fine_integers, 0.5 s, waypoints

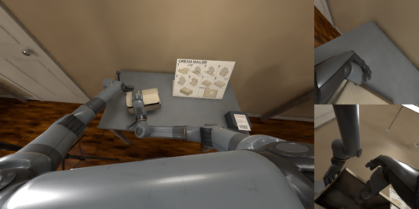R 526 86 959, 90 6 -43, 43 4 90, 94, tips 17 -9 123, 29 101 125, 6 103 125, -18 103 121. L 714 137 862, 16 -82 -55, -58 -53 62, 0, tips 17 -41 123, 24 -52 125, 6 -51 124, -13 -51 121. Base. Head -6 58. Camera 119 -7 1524, 53 -5 -85, -10 -99 0
52611,8554,95893,14795,15970,9984,9441,1692,-854,12326,2857,10127,12507,560,10347,12482,-1758,10252,12145,71388,13678,86177,21277,-5877,5283,0,1672,-4075,12311,2391,-5191,12455,560,-5088,12386,-1295,-5134,12120,0,0,0,-1033,10125

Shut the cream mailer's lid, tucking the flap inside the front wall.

54597,8713,100814,14524,15660,10272,7594,1708,601,12625,2824,9508,12679,560,10147,12482,-1758,9752,12145,71349,13664,86167,21276,-5880,5282,0,1664,-4279,12210,2384,-4919,12354,560,-5030,12346,-1249,-5130,12120,-3,0,0,-1030,10125
